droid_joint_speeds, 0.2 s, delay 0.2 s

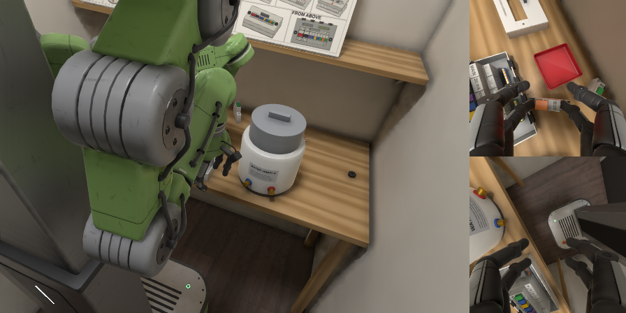R joints -5 -62 36 133 129 136 -24, 194 -190 917, 0 0 -100, -92 38 0, 58, tips 19 -37 146, 18 37 146, -18 37 147, -18 -37 146. L joints -46 6 61 29 107 125 -26, 497 -54 937, 29 40 -87, 90 -42 10, 58, tips 18 37 146, 18 -36 147, -18 -29 149, -18 28 149. Torso joints 775. Base. Camera -254 -379 1442, 70 20 -68, 35 -93 8

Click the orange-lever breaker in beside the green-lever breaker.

[0.00, 0.00, 0.00, 0.00, 0.00, 0.00, 0.00, 0.54, 0.000, 0.000, 0.000, 0.000, 0.000, 0.000, 0.000, 0.000, 0.000, 0.000, 0.000, 0.000, -0.20, -0.01, 0.14, -0.36, -0.23, 0.83, 0.25, 0.54, 0.000, 0.000, 0.000, 0.000, 0.000, 0.000, 0.000, 0.000, 0.000, 0.000, 0.000, 0.000, 0.000, 0.000, 0.000, 0.00]
